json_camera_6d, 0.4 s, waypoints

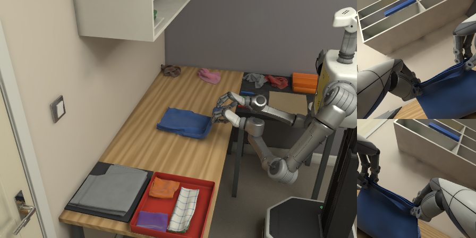R 238 -74 2107, -82 47 31, -56 -77 -31, 0, tips 17 39 135, 26 54 136, 7 56 137, -11 52 132. L 201 4 1984, -73 28 62, 56 77 31, 0, tips 17 -41 135, 26 -56 136, 9 -58 137, -11 -51 132. Base. Camera 1195, 0 -85 -53
{"right": {"position": [0.238, -0.074, 2.107], "rotation": [-0.090, 0.430, -0.898, -0.558, -0.769, -0.312], "gripper": 0.000, "thumb": [0.017, 0.039, 0.135], "index": [0.026, 0.054, 0.136], "middle": [0.007, 0.056, 0.137], "ring": [-0.011, 0.052, 0.132]}, "left": {"position": [0.201, 0.004, 1.984], "rotation": [0.392, -0.576, 0.717, 0.557, 0.769, 0.313], "gripper": 0.000, "thumb": [0.017, -0.041, 0.135], "index": [0.026, -0.056, 0.136], "middle": [0.009, -0.058, 0.137], "ring": [-0.011, -0.051, 0.132]}, "base": [0.000, 0.000, 0.000]}

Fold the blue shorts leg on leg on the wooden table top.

{"right": {"position": [0.205, -0.091, 2.075], "rotation": [-0.079, 0.442, -0.893, -0.462, -0.810, -0.360], "gripper": 0.000, "thumb": [0.023, 0.084, 0.110], "index": [0.018, 0.027, 0.121], "middle": [0.005, 0.039, 0.128], "ring": [-0.011, 0.052, 0.132]}, "left": {"position": [0.167, -0.014, 1.951], "rotation": [0.402, -0.555, 0.729, 0.464, 0.809, 0.360], "gripper": 0.000, "thumb": [0.024, -0.086, 0.109], "index": [0.018, -0.029, 0.122], "middle": [0.005, -0.040, 0.127], "ring": [-0.011, -0.052, 0.132]}, "base": [0.000, 0.000, 0.000]}
